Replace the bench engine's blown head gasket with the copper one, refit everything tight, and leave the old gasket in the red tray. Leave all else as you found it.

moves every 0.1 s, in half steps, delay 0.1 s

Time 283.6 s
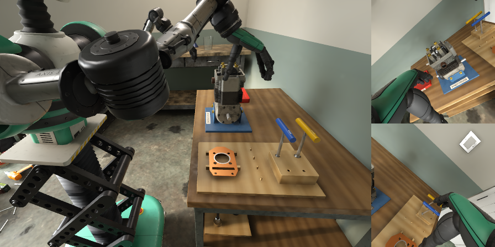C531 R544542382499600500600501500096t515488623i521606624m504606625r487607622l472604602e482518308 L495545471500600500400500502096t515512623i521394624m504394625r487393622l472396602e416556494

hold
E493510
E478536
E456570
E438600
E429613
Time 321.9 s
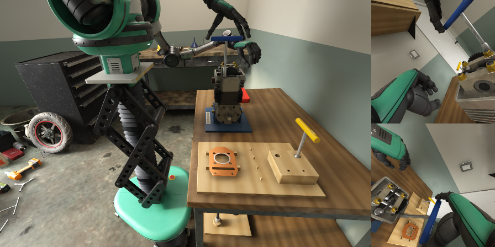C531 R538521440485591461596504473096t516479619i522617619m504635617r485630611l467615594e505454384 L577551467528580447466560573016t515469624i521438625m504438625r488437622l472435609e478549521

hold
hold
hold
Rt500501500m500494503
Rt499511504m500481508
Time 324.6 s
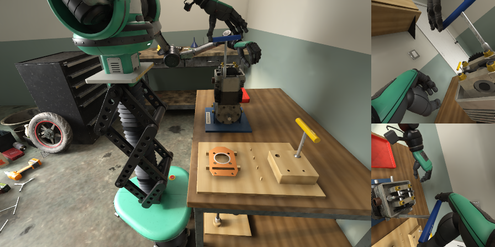C531 R538521439518590460590502544096t519488621i522617619m503617624r485630611l467615594e501452364 L577551468527580447466560573016t515469624i521438625m504438625r488437622l472435609e478549521

R495500490500436502500e473516426
R497500490498436502500e471520428
R497500490498436502500e472526434
R499502490498436502500e474530438
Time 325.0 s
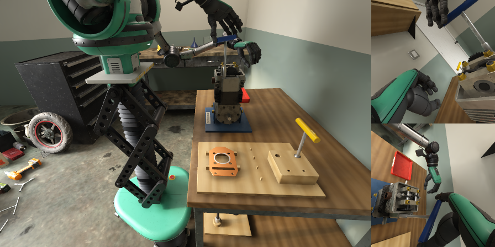C531 R538521438535590474557502582096t519488621i522617619m503617624r485630611l467615594e495458346 L577551467527580447466560573016t515469624i521438625m504438625r488437622l472435609e478549521

R501502490498436502500e475528446
R503502490498436502500e478526456
R503502490498436502500e485536463
R505502490498436504500e491538471
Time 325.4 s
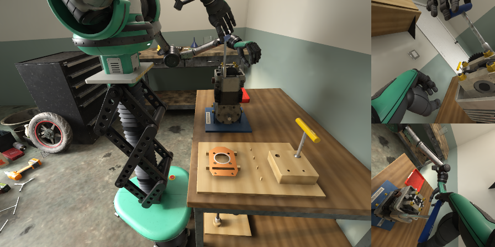C531 R538521437543590491515502599096t519489621i522617619m503615625r485630611l467615594e491463337 L576551467528580447466560573016t515469624i521438625m504438625r488437622l472435609e478549521

R505502491498434504500
R507502491498434502500t504507501
R507502493498434500500t506507501
R507502493498434500500t506508501
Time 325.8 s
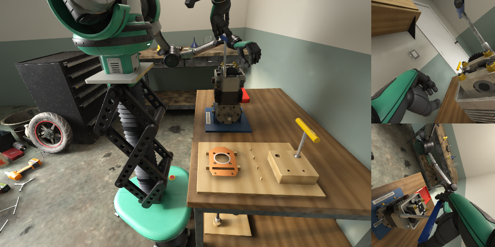C531 R539520436542590510471503596096t521490621i522617619m504613626r485630611l467615594e492473334 L577551467528580447466560573016t515469624i521438625m504438625r488437622l472435609e478549521

R506502495500438502500t501508502m501490502
R504498498500460500500t495508502
R502496500m501489502
R500490500
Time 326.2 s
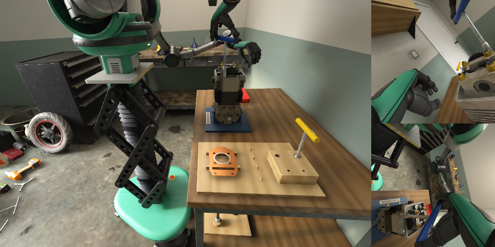C531 R539520436536590524440502580096t523489621i522617619m504612626r485630611l467615594e495479337 L577552467527580447466559573016t515469624i521438625m504438625r488437622l472435609e478549521

R500484500
R500476500t497509502
R502472500500502500500t495510502e498480502
R504478502500516500500t494511502
